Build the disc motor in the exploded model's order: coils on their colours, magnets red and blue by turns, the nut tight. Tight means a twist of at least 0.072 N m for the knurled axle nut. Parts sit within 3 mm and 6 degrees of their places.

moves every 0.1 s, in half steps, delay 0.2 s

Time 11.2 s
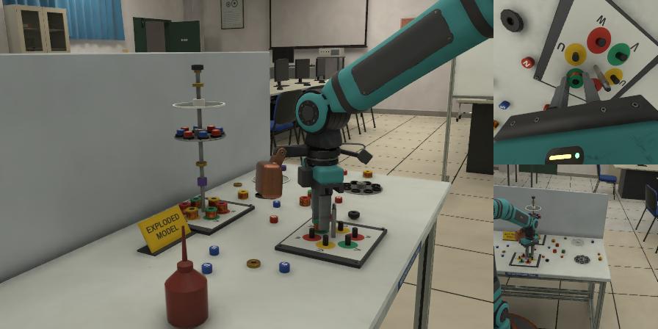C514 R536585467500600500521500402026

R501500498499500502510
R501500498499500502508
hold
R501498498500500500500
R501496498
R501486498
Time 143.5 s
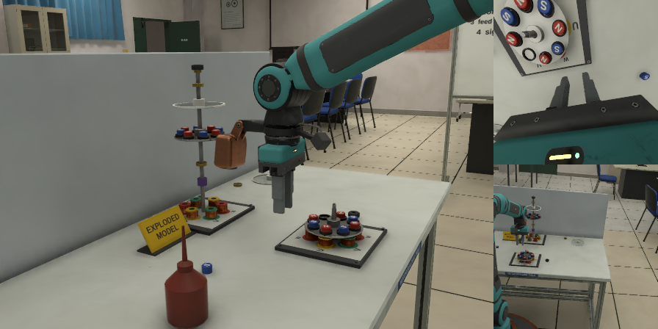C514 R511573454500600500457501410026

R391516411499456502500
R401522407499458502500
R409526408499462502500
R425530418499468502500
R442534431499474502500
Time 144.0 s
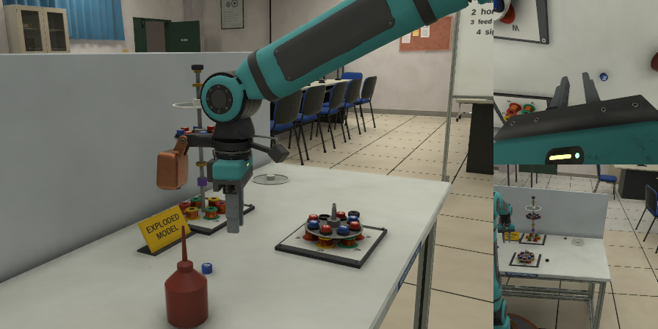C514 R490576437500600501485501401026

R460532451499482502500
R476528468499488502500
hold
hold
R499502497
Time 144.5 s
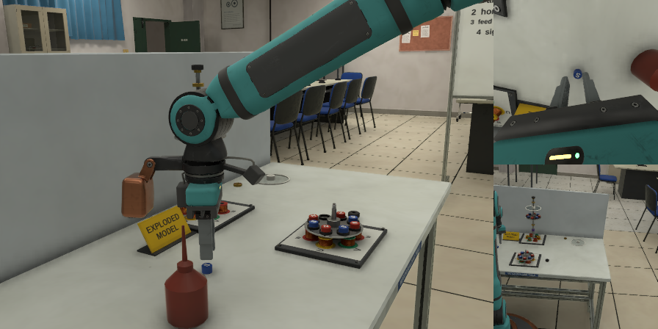C514 R482582427500600500498500400026

R501500498
hold
hold
R503506499
R503516499
R503522499
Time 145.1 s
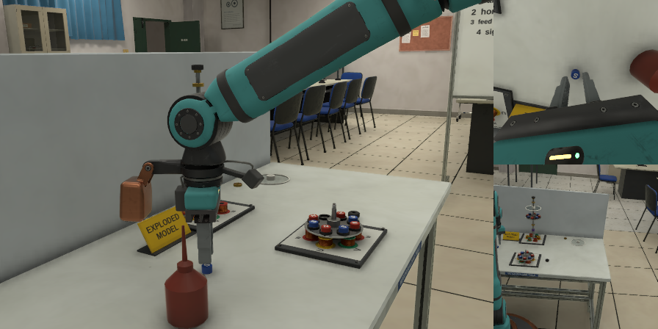C514 R481583427500600500498500400026

R501524498
R501518498
R500512500
R502506501
hold
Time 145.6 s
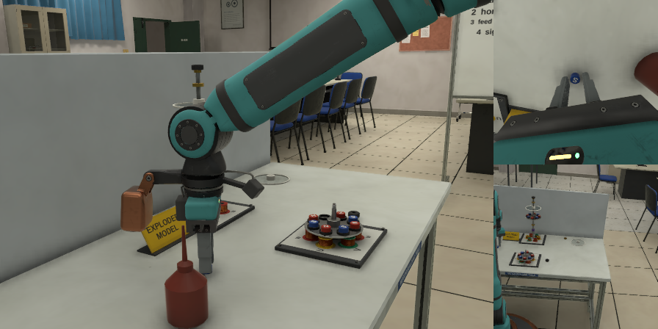C514 R481588427500600500498500400026

hold
hold
R503498499500500500487
hold
R501498498500500500493
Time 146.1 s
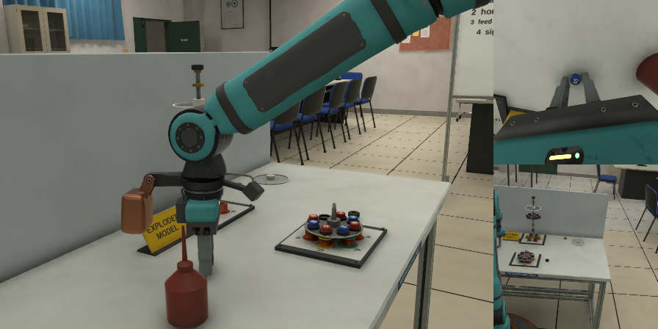C514 R481588427500600500498500400017

hold
R501496498
R502486501
R507474504
R525464516
R548458533
R573454552
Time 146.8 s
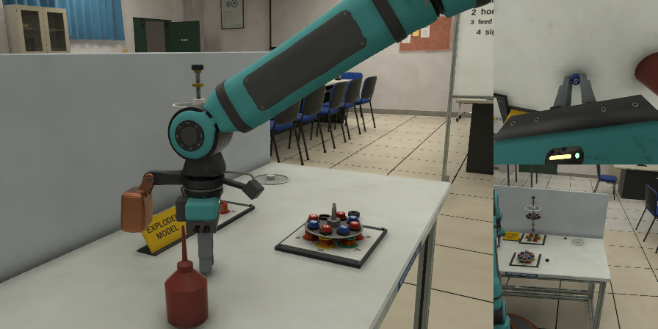C514 R482586427500600500498500400017

R594450565
R607450574
R614454578501500498500
R615460579
R616464582
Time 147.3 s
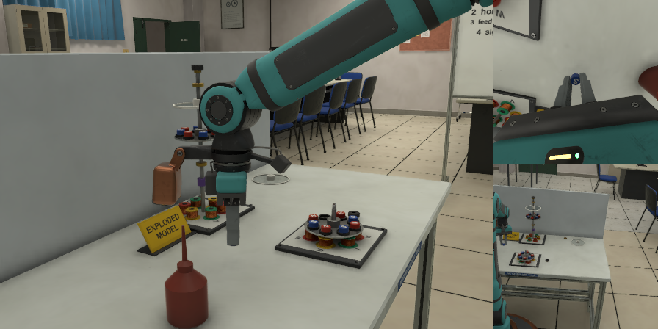C514 R497577438499600500498500400017

R618470583
R619478584
R619490582
R614502578
R599516569
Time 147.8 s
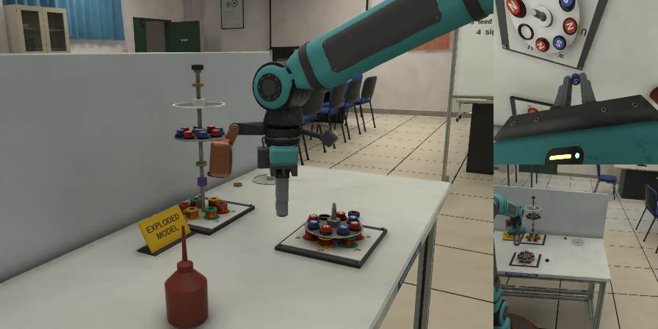C514 R520571455499600500498500400017

R581528555
R556530539
R537528524
R520520513
hold
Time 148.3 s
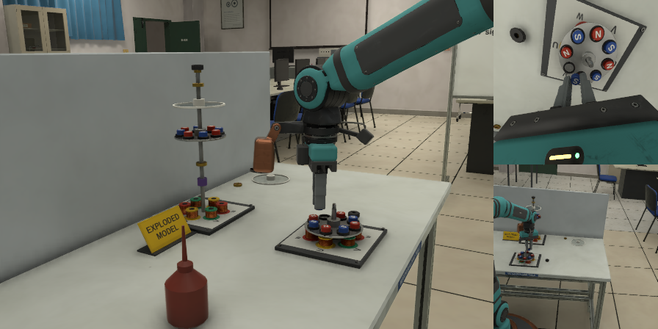C514 R537575466500600500498500400017

hold
hold
hold
R501500498
R501504498
R501508498
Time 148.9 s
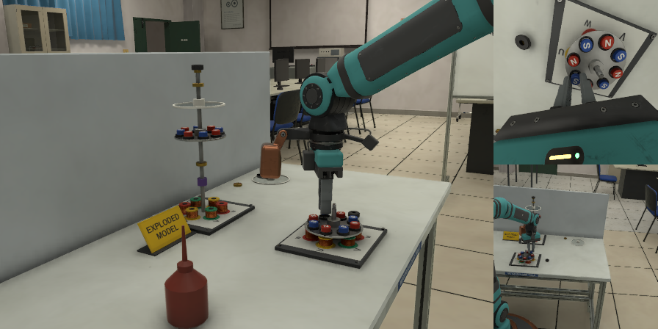C514 R538578468500600500498500400017

R502512501
R502510501
R503508499
R501504498
hold
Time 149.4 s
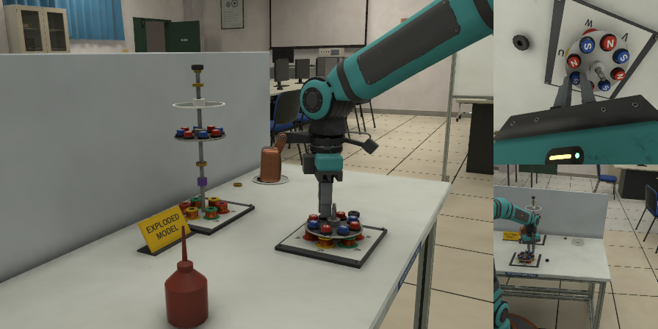C514 R538580468500600500498500400017

hold
hold
R501498498500500500515
hold
hold
hold
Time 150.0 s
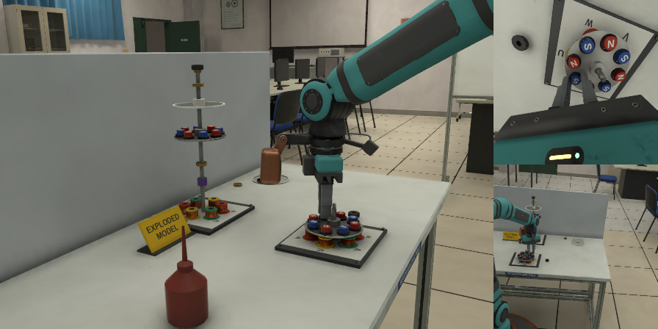C514 R538580468500600500498500400032

R501492498
R501480498
R499470513500498500500
R493464536500494500500
R486468570500488500500
R481472600500484500500
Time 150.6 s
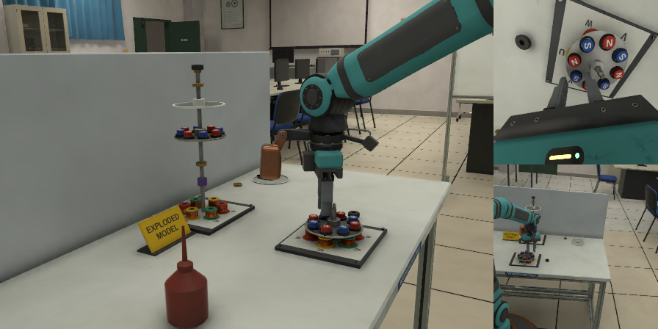C514 R538576469500600500499500400032

R477478623500480500500
R474484636500478500500
R474490640500476500500
R473494642502476501500
R474498643502476501500
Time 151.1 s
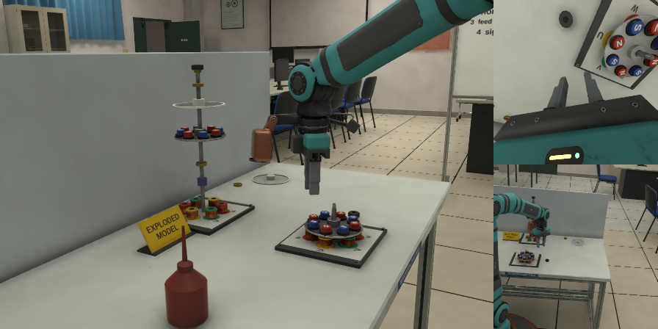C514 R533572492500600499513499401032

R473500645502476501500
R473502645501476498500
R471504644501476498500
R473506642503478499500
R471508641502478501500
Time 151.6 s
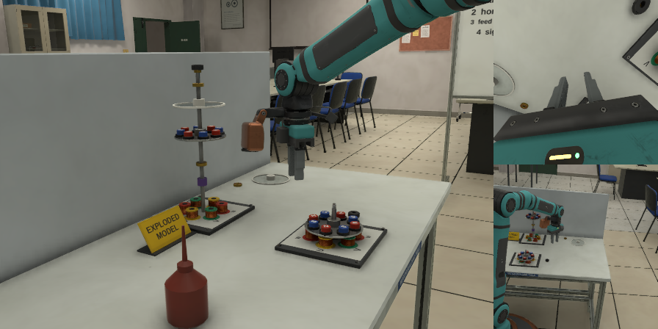C514 R528573521500600499529499404032

R473510642502478501500
R473512642502476501500
R472518639502476501500
R474520636503478499500
R476526622501480498500
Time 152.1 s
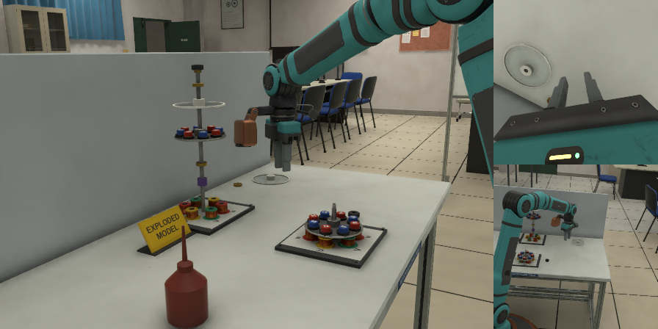C514 R522575550500600500544500410032

R479528606501482498500
R484528580500486500500
R490526556502490501500
R494518532
hold
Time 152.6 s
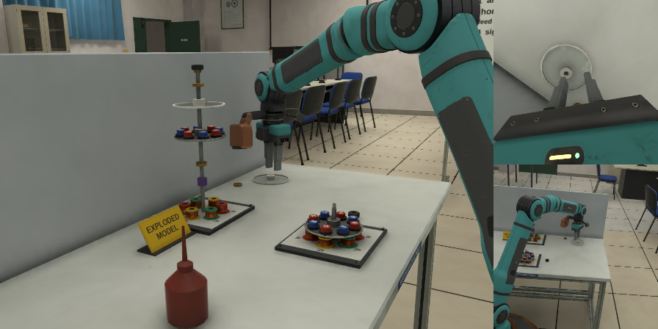C514 R518581570500600499554499416032

hold
hold
R501498498
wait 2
R497504501
R494512501
R494520501
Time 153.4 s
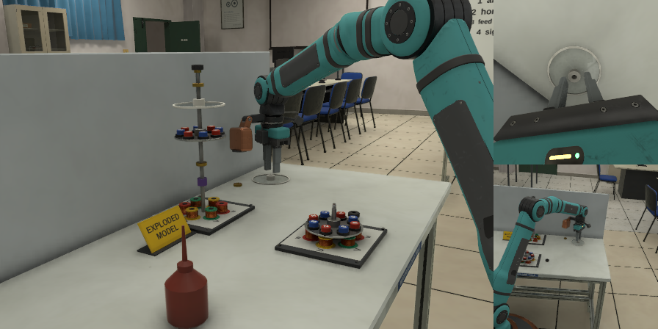C514 R518583572500600500555500416032

R497524501
R498522499
R501516498
hold
R501502498
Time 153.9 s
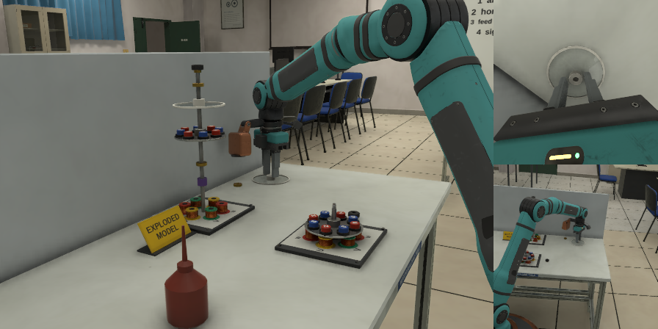C514 R517587573500600500555500416032

hold
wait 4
R499496497
R499494497
hold
hold
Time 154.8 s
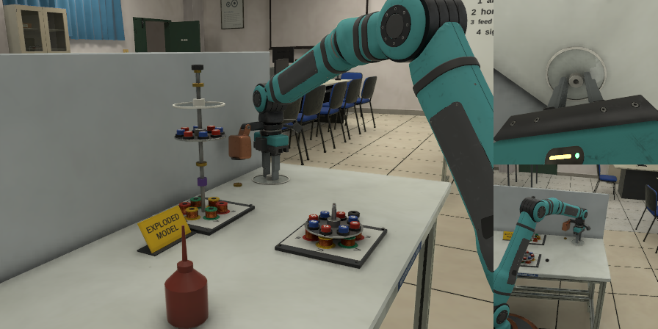C514 R517588573500600500555500416032

hold
hold
R500496496500500500486
hold
hold
hold
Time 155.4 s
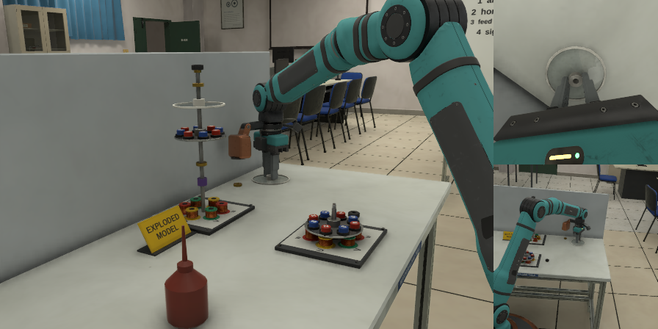C514 R517588573500600500555500416024

R501492498
R500480496500500500490
R505470482
R510464454
R517460423
R523456394500502500500
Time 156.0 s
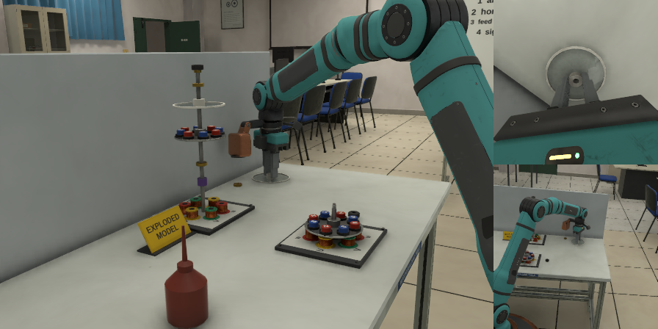C514 R517586571500600500555500416024

R527454374
R529454364
R528456361500502500500
R529458359
R530460358
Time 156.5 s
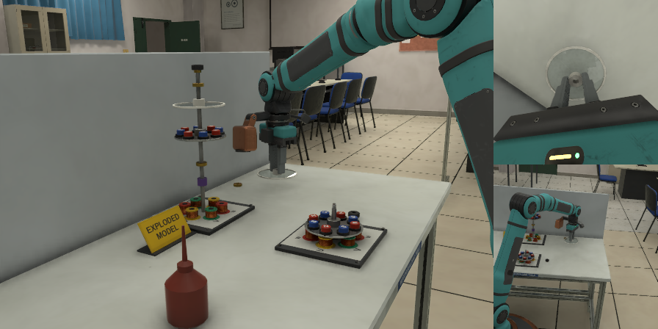C514 R522578550500600500554500416024

R530460358
R531462356498502499500
R531464356
R531466356
R530466358499502502500
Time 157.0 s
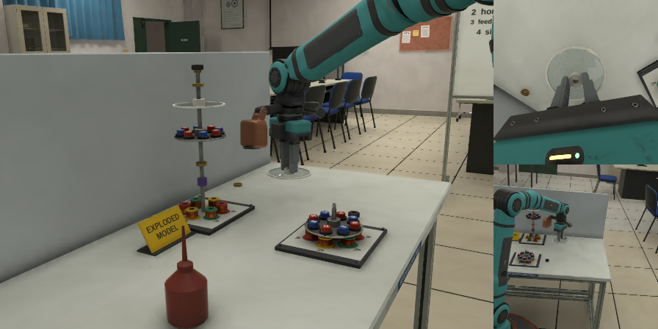C514 R528570519500600500553500415024

R531468356
R531472356500504500500
R530476355
R531478356
R531484356
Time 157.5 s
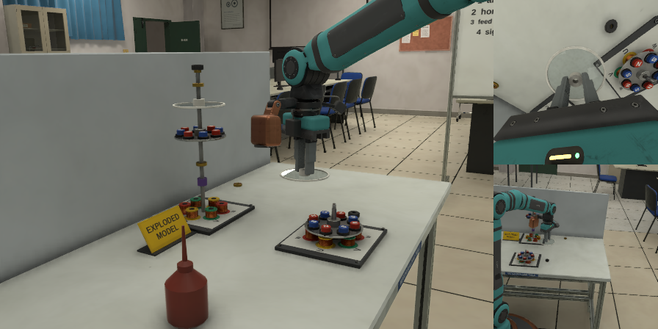C514 R533564494500600501552501414024

R532490359497502501500
R529502371
R524512389
R519520415
R513524444
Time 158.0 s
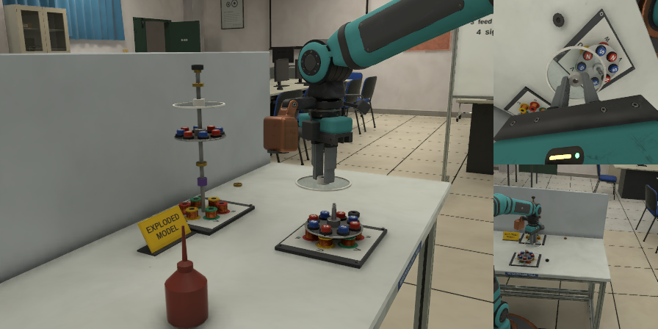C514 R539563467500600500551500414024

R507522467
hold
hold
hold
hold
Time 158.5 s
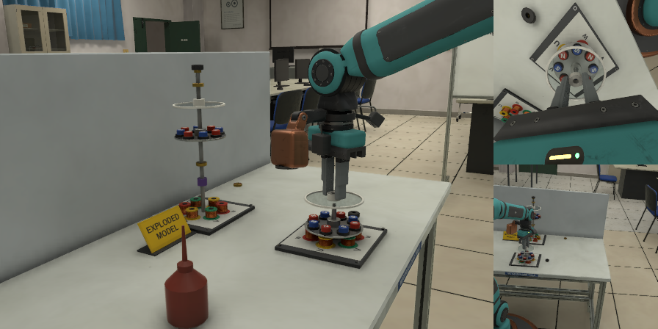C514 R541567457500600500551500414024

hold
hold
hold
R503500499
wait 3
R500500500
R500504500
R502510501
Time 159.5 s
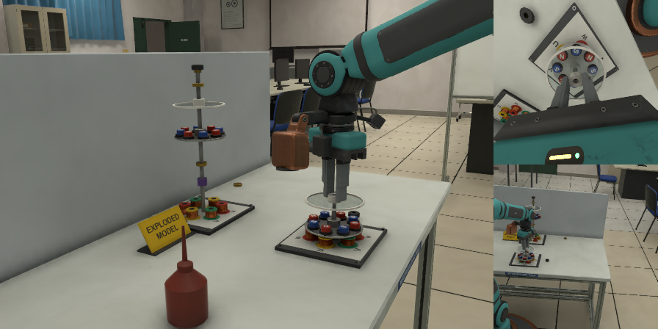C514 R541567457500600500551500414024

R503516499
R503520499
R501524498
R501530498
R501534498
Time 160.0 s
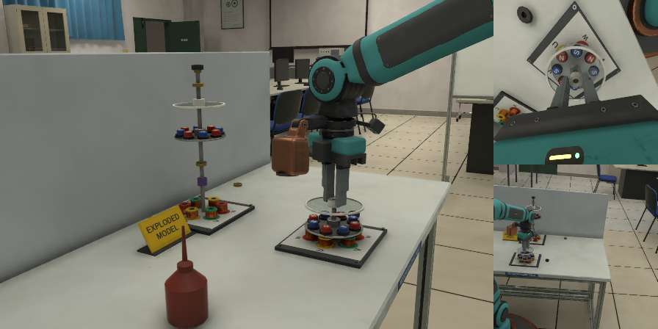C514 R541571458500600500551500414024

R501530498
R501522498
R501512498
hold
hold
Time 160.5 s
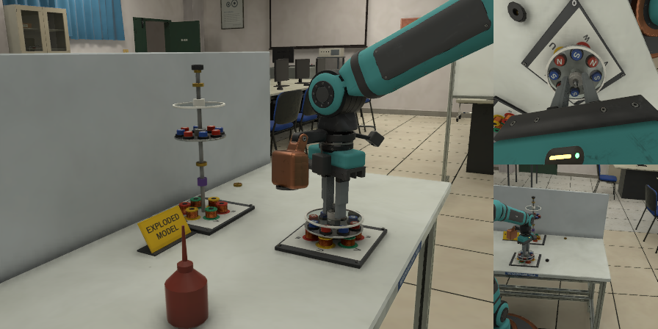C514 R541576457500600500551500414024

R501500498500500500510
R501500498500500500508
hold
hold
R500496500
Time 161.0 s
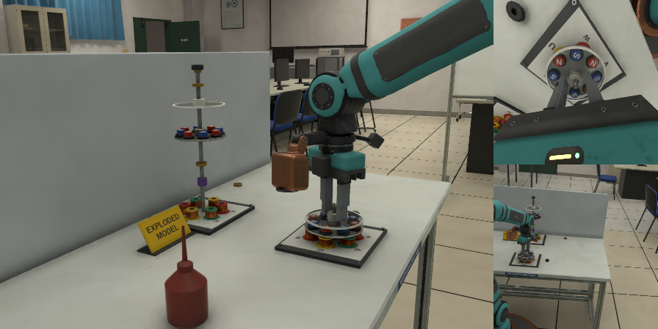C514 R541577457500600500551500414032

R500484500
R502470501
R502452501
R503442507
R504452534502496501500
R504468567500492500500
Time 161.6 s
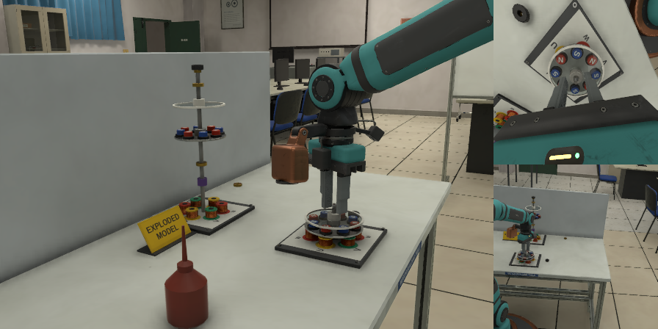C514 R541571458500600500551500414032

R503486602500488500500
R498498628500486500500
R494504642500484500500
R488510647501482498500
R480512649503480499500
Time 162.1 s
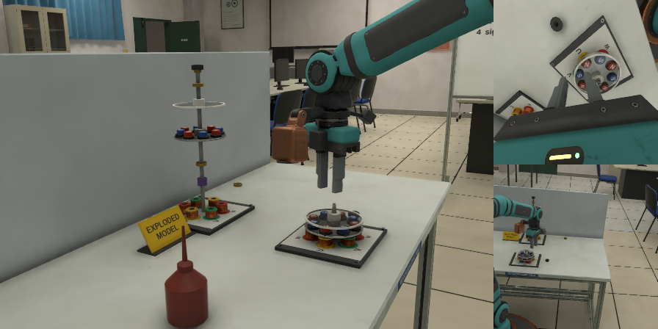C514 R541567477500600499557500418032

R472514646503480499500
R463516643502480501500
R455516640500480500500
R446518639500480500500
R436520635503480499500
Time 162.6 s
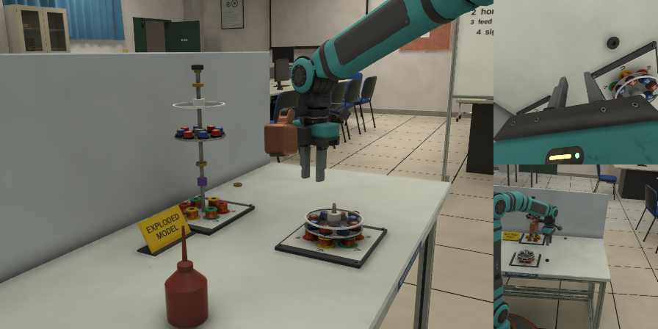C514 R535570506500600499568500426032

R428520630503482499500
R421522623503482499500
R414522618502482501500
R407524614502480501500
R403526606502482501500
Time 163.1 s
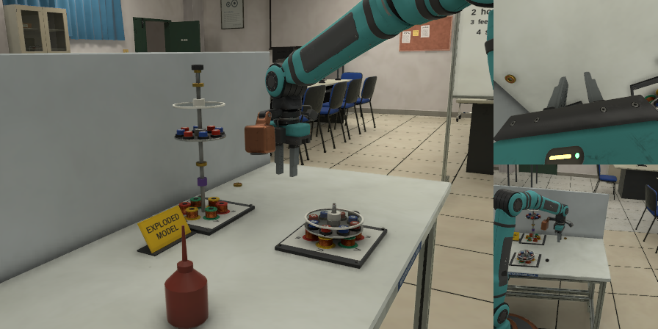C514 R521575532500600500576500436032

R401526598502482501500
R408526583502484501500
R420526568502488501500
R441522547500490500500
R459518531
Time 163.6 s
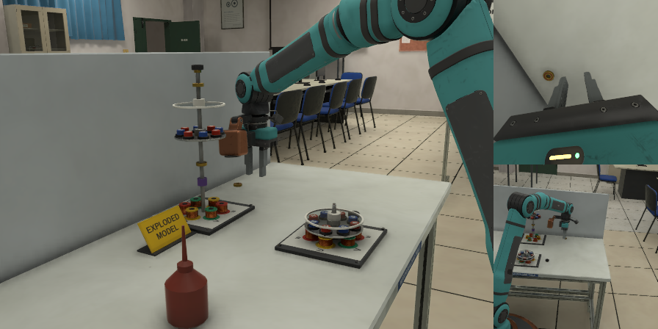C514 R502580551500600500583500445032

R476512515
R488504507
hold
hold
hold
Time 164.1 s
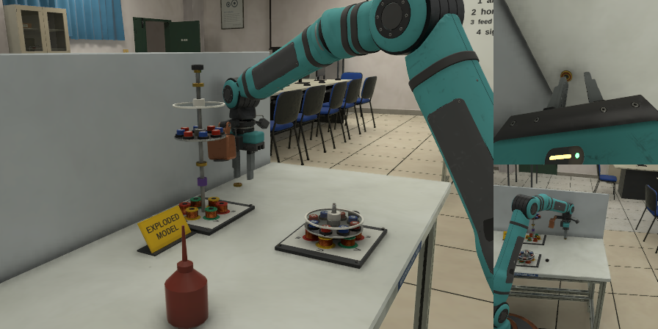C514 R497583555500600500585500447032

R501498498502500501536
hold
hold
hold
R499498497
R499506497
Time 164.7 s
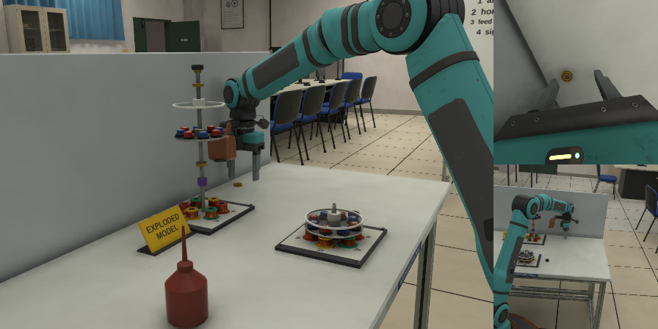C514 R497583556500600500585500447068

R497516498
R498524499
R498526499
R501520498
R501514498
hold
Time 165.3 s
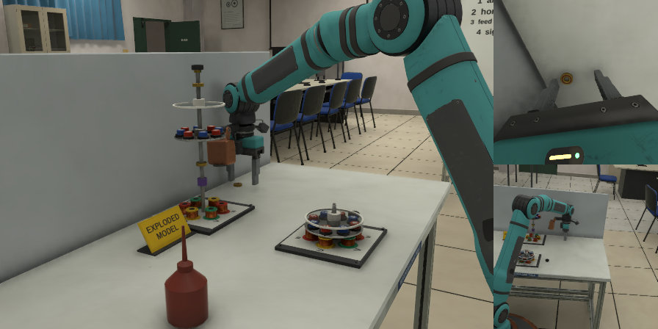C514 R497588556500600500585500447068

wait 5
R499496497
hold
hold
R499496497500500500460
R499496497500500500460
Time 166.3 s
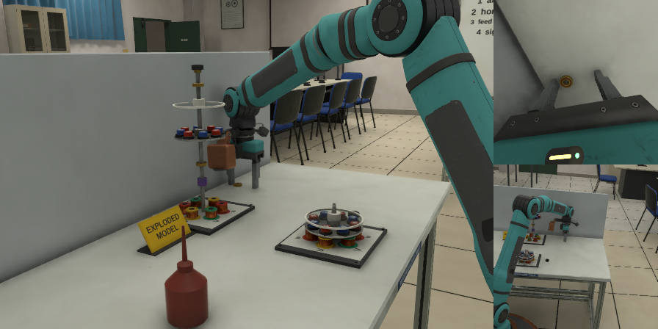C514 R496589556500600500585500447068

R499496497500500500461
hold
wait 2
R502490497500500500493
R503478495500500500504
R516468486
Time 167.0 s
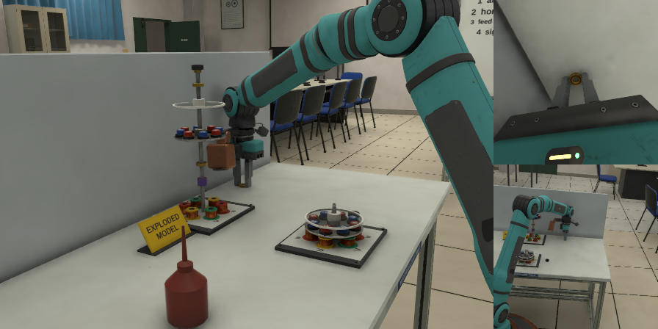C514 R496589555500600500585500447024

R538462470
R563460448
R585460424
R597460408
R602462397
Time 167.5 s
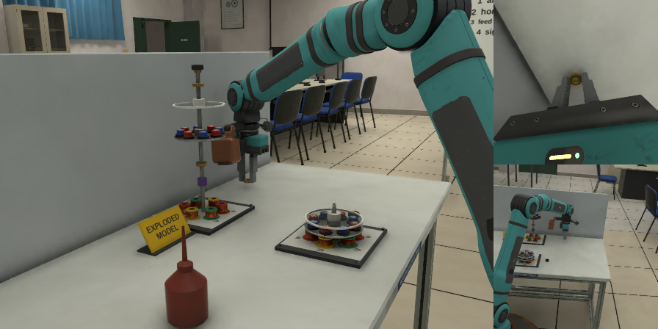C514 R503583551500600500585500447024

R601462389
R595464383
R588466376
R581468371
R574468367
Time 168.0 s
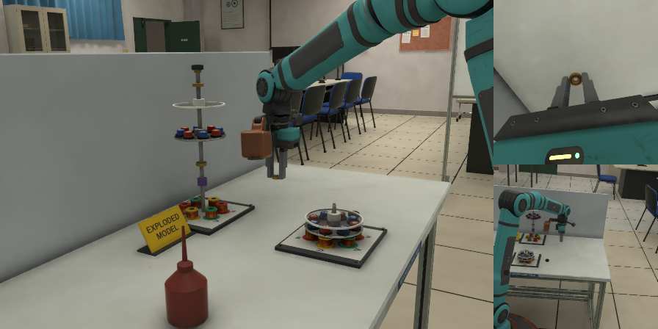C514 R522576530499600500585501447024

R567470363
R558470359
R550472353
R541474352
R533478350
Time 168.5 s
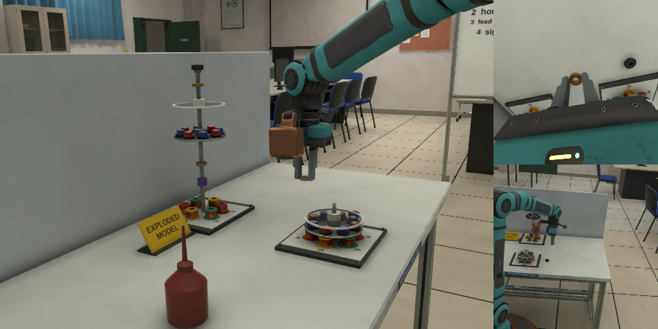C514 R536571504500600500585501447024

R524480349
R517484352
R509488361
R504494376
R499500402
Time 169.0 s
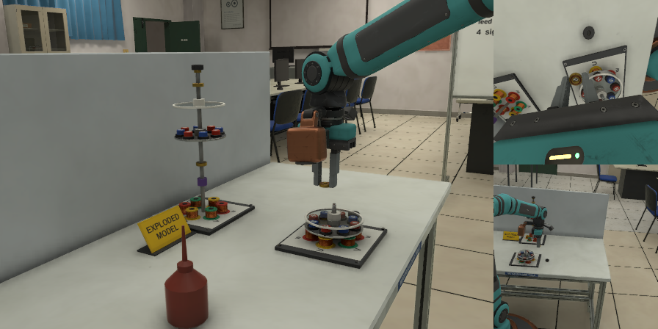C514 R541567474500600501585500447024

R498506430
R498506456
R499504476
hold
hold
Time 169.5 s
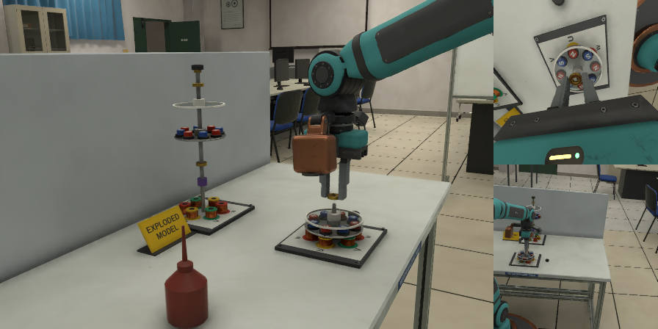C514 R541568458500600500585500447024

hold
hold
hold
hold
R502500501
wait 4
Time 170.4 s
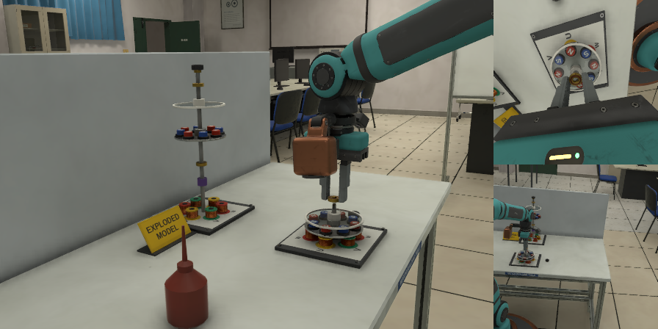C514 R541568457500600500585500447024

R501500498
R501504498
R501510498
R501518498
R501522498
R501522498
R501520498
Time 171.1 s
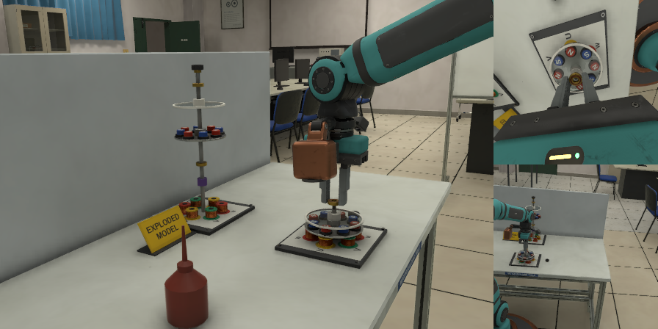C514 R541571457500600500585500447024

R501518498
hold
R501506498
hold
hold
